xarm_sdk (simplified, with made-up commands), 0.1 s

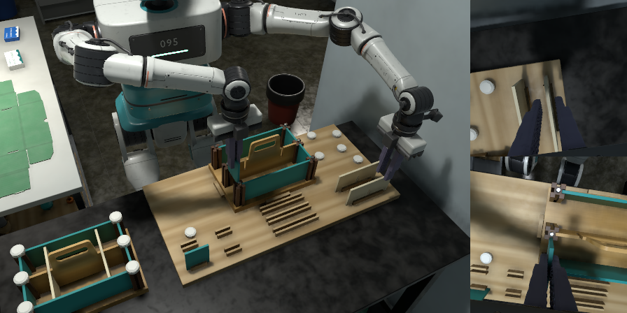R 416 92 173, 0 0 -100, -10 100 0, 5. L 543 507 116, 0 0 -100, 100 9 0, 22. Base. Camera 1124 -184 986, -64 25 -72, 34 94 2
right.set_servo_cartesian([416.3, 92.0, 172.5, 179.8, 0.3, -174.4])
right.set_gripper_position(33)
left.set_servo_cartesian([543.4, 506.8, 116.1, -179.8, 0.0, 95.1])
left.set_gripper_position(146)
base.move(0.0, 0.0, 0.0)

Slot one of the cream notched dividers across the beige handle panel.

right.set_servo_cartesian([416.3, 92.0, 163.5, 179.8, 0.3, -174.4])
right.set_gripper_position(0)
left.set_servo_cartesian([543.4, 506.8, 110.1, -179.8, 0.0, 95.1])
